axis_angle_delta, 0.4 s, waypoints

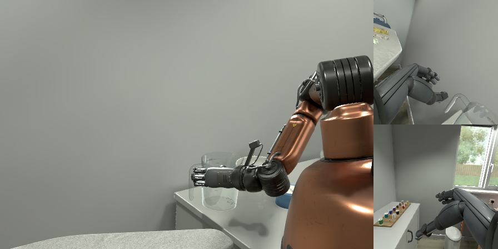R 479 71 1178, 49 66 -57, 87 -34 35, 81, tips 13 -10 103, 18 89 104, 3 90 105, -11 90 102. L -90 520 962, 17 94 -29, 98 -18 1, 30, tips 13 -18 105, 18 -61 106, 3 -61 105, -11 -61 102. Camera -982 -736 1632, 52 79 -33, 84 -54 4

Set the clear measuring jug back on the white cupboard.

done
